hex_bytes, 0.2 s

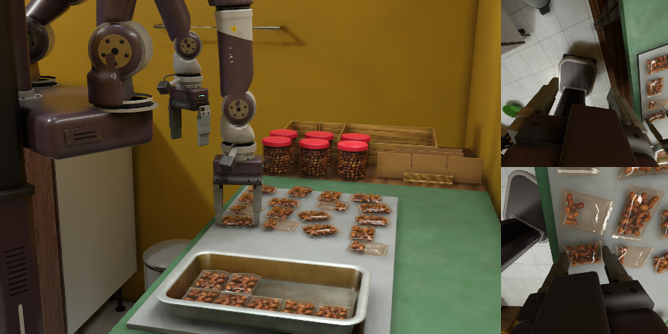R -23 422 1187, -1 100 0, 100 1 -3, 65. L -148 329 1506, 0 100 0, 70 0 -71, 94. Base. Camera 1248, 0 26 97, 100 -1 0

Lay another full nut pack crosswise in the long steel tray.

8008007C0800800800677800800800800800800000800800800
